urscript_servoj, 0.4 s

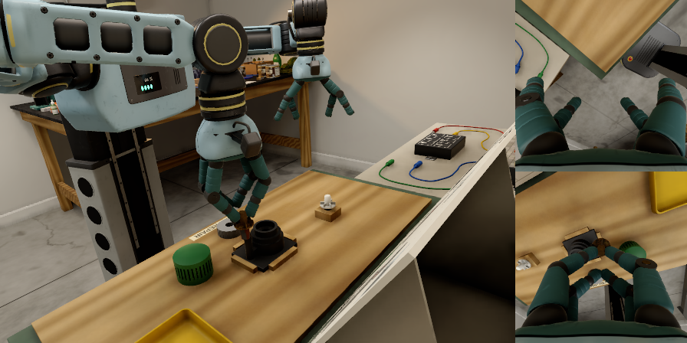R joints 110 57 -113 111 -82 80 -3, 447 -234 118, 0 1 -100, -59 -81 -1, 7, tips 19 -11 131, 19 12 131, -19 6 130, -19 -6 130. L joints 84 47 -75 113 -90 101 -89, 428 153 158, 0 -1 -100, -91 -42 0, 112, tips 19 83 123, 19 -82 123, -19 -39 131, -19 38 131. Torso joints 668. Base. Camera 702 -604 346, -47 80 -37, 88 46 -10
servoj([1.9218, 0.9991, -1.9703, 1.9406, -1.4288, 1.4040, -0.0489]) # right
rq_move(238) # right
set_thumb([0.019, -0.011, 0.131]) # right
set_index([0.019, 0.012, 0.131]) # right
set_middle([-0.019, 0.006, 0.130]) # right
set_ring([-0.019, -0.006, 0.130]) # right
servoj([1.4667, 0.8124, -1.3160, 1.9735, -1.5657, 1.7563, -1.5556]) # left
rq_move(0) # left
set_thumb([0.019, 0.083, 0.123]) # left
set_index([0.019, -0.082, 0.123]) # left
set_middle([-0.019, -0.039, 0.131]) # left
set_ring([-0.019, 0.038, 0.131]) # left
set_torso([0.668])
set_base([0.000, 0.000, 0.0000])

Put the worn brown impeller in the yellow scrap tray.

servoj([1.9269, 1.2658, -1.9753, 1.8363, -1.4861, 1.4804, -0.3954]) # right
rq_move(255) # right
set_thumb([0.019, -0.006, 0.128]) # right
set_index([0.019, 0.003, 0.127]) # right
set_middle([-0.019, 0.000, 0.127]) # right
set_ring([-0.019, 0.000, 0.127]) # right
servoj([1.4670, 0.8112, -1.3167, 1.9722, -1.5666, 1.7569, -1.5558]) # left
set_thumb([0.019, 0.082, 0.123]) # left
set_middle([-0.019, -0.038, 0.131]) # left
set_base([0.000, 0.000, -0.0003])
